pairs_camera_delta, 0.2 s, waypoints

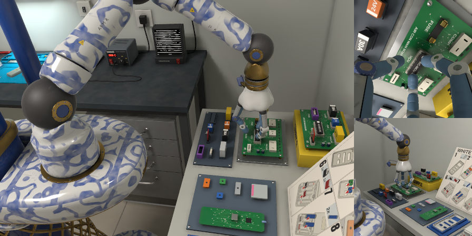R 224 33 904, 11 80 60, 97 4 -24, 31, tips 0 -24 146, 20 12 146, -20 11 147. Base. Camera 629, -11 -80 -59

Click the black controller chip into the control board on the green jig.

position x=+1 y=+4 z=+3 rotation rx=-0.1 ry=-0.1 rz=+0.1 thumb thumb_x=+0 thumb_y=+0 thumb_z=+1 index index_x=-1 index_y=+0 index_z=+0 middle middle_x=+0 middle_y=+0 middle_z=+0 | base forward=+0 left=+0 turn_left=+0.0
